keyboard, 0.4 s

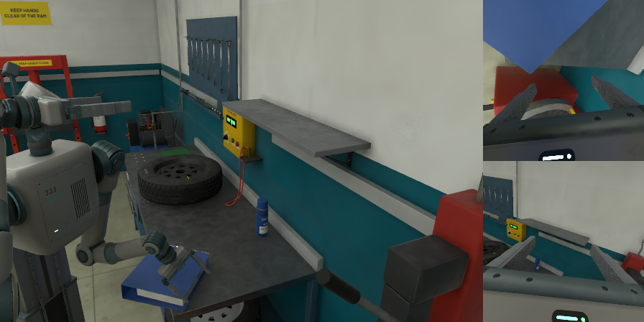R -315 173 834, 67 7 74, 75 -5 -66, 128. L -183 972 1139, 56 83 7, 58 -45 68, 128. Camera 1890, 0 36 93, 100 0 0

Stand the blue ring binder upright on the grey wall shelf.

R> w1 L> a17 r15 s23 i23 e14 j3
